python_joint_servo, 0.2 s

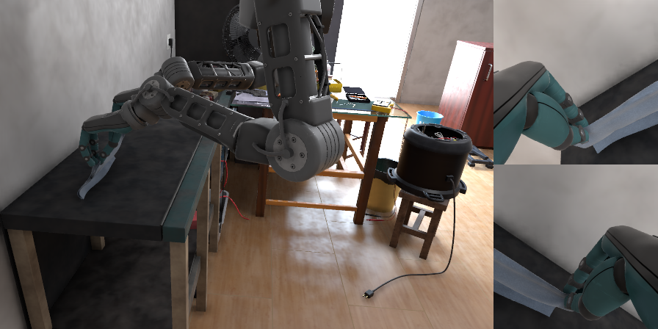R joints -17 19 -35 121 -34 -56 50, 402 -105 728, 29 -1 -96, 96 0 29, 0, tips 14 36 124, 21 48 125, 5 47 125, -13 47 122. L joints -19 17 -34 121 -36 -55 50, 395 97 728, 30 0 -95, -95 -2 -30, 0, tips 16 -37 125, 21 -50 126, 4 -46 125, -13 -47 122. Torso joints 312. Base. Camera 57 886 1097, -1 -91 -42, -100 -2 6
right.servo_j([-0.304, 0.338, -0.604, 2.111, -0.589, -0.975, 0.873])
right.gripper.move(0.000)
right.move_thumb(0.014, 0.036, 0.124)
right.move_index(0.021, 0.048, 0.125)
right.move_middle(0.005, 0.047, 0.125)
right.move_ring(-0.013, 0.047, 0.122)
left.servo_j([-0.336, 0.299, -0.602, 2.112, -0.634, -0.958, 0.874])
left.gripper.move(0.000)
left.move_thumb(0.016, -0.037, 0.125)
left.move_index(0.021, -0.050, 0.126)
left.move_middle(0.004, -0.046, 0.125)
left.move_ring(-0.013, -0.047, 0.122)
torso.move(0.312)
base.move(0.000, 0.000, 0.000)

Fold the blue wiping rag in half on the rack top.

right.servo_j([-0.453, 0.347, -0.621, 2.033, -1.063, -0.755, 1.240])
right.move_thumb(0.018, 0.061, 0.114)
right.move_index(0.019, 0.032, 0.117)
right.move_middle(0.005, 0.038, 0.121)
left.servo_j([-0.474, 0.316, -0.622, 2.028, -1.108, -0.746, 1.259])
left.move_thumb(0.018, -0.067, 0.112)
left.move_index(0.019, -0.032, 0.117)
left.move_middle(0.005, -0.038, 0.120)
